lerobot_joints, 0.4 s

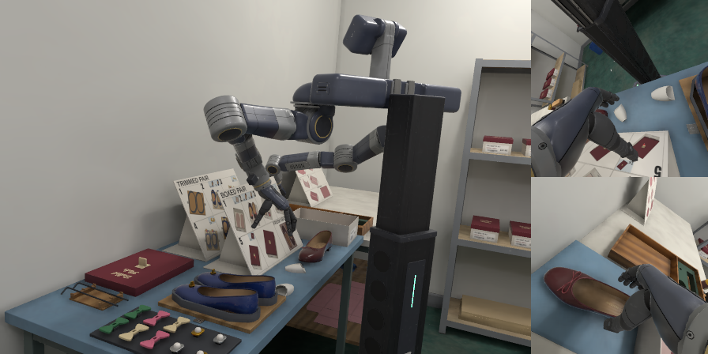R joints -6 64 -66 28 23 -71 102, 683 -82 91, 10 17 -98, 54 -83 -9, 80, tips 15 -1 124, 21 95 126, 4 94 125, -12 95 122, -28 95 107. L joints 93 90 -125 129 100 -61 -104, 192 244 163, 14 4 -99, 60 79 12, 96, tips 15 12 123, 21 -106 124, 4 -106 125, -13 -107 122, -28 -104 102. Torso joints 699. Base. Camera -919 1043 553, 81 -56 -16, -56 -83 6
{"right_j1.pos": -5.8, "right_j2.pos": 63.6, "right_j3.pos": -66.1, "right_j4.pos": 28.2, "right_j5.pos": 23.1, "right_j6.pos": -70.7, "right_j7.pos": 102.4, "right_grip.pos": 83, "right_thumb_x.pos": 14.9, "right_thumb_y.pos": -0.6, "right_thumb_z.pos": 124.3, "right_index_x.pos": 20.8, "right_index_y.pos": 94.5, "right_index_z.pos": 125.7, "right_middle_x.pos": 3.9, "right_middle_y.pos": 94.2, "right_middle_z.pos": 125.1, "right_ring_x.pos": -12.5, "right_ring_y.pos": 95.1, "right_ring_z.pos": 121.9, "right_little_x.pos": -27.6, "right_little_y.pos": 94.7, "right_little_z.pos": 107.1, "left_j1.pos": 93.0, "left_j2.pos": 89.7, "left_j3.pos": -125.0, "left_j4.pos": 128.8, "left_j5.pos": 100.2, "left_j6.pos": -61.3, "left_j7.pos": -103.7, "left_grip.pos": 100, "left_thumb_x.pos": 15.1, "left_thumb_y.pos": 12.0, "left_thumb_z.pos": 123.1, "left_index_x.pos": 21.1, "left_index_y.pos": -105.7, "left_index_z.pos": 124.2, "left_middle_x.pos": 4.0, "left_middle_y.pos": -106.2, "left_middle_z.pos": 125.3, "left_ring_x.pos": -12.5, "left_ring_y.pos": -106.9, "left_ring_z.pos": 121.6, "left_little_x.pos": -28.2, "left_little_y.pos": -104.4, "left_little_z.pos": 102.2, "t1.pos": 698.8, "forward.pos": 0.0, "left.pos": 0.0, "turn_left.pos": 0.0}

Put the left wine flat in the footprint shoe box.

{"right_j1.pos": -11.2, "right_j2.pos": 62.5, "right_j3.pos": -64.9, "right_j4.pos": 16.8, "right_j5.pos": 23.0, "right_j6.pos": -62.5, "right_j7.pos": 102.6, "right_grip.pos": 83, "right_thumb_x.pos": 15.0, "right_thumb_y.pos": -0.4, "right_thumb_z.pos": 124.0, "right_index_x.pos": 20.8, "right_index_y.pos": 94.1, "right_index_z.pos": 125.3, "right_middle_x.pos": 4.0, "right_middle_y.pos": 94.0, "right_middle_z.pos": 125.0, "right_ring_x.pos": -12.4, "right_ring_y.pos": 95.3, "right_ring_z.pos": 121.8, "right_little_x.pos": -27.9, "right_little_y.pos": 96.1, "right_little_z.pos": 106.5, "left_j1.pos": 93.0, "left_j2.pos": 89.7, "left_j3.pos": -125.0, "left_j4.pos": 128.9, "left_j5.pos": 100.2, "left_j6.pos": -61.3, "left_j7.pos": -103.7, "left_grip.pos": 100, "left_thumb_x.pos": 15.0, "left_thumb_y.pos": 12.0, "left_thumb_z.pos": 123.1, "left_index_x.pos": 21.1, "left_index_y.pos": -105.7, "left_index_z.pos": 124.2, "left_middle_x.pos": 4.0, "left_middle_y.pos": -106.2, "left_middle_z.pos": 125.3, "left_ring_x.pos": -12.6, "left_ring_y.pos": -106.9, "left_ring_z.pos": 121.6, "left_little_x.pos": -28.2, "left_little_y.pos": -104.4, "left_little_z.pos": 102.2, "t1.pos": 698.8, "forward.pos": -0.1, "left.pos": -0.2, "turn_left.pos": 0.0}
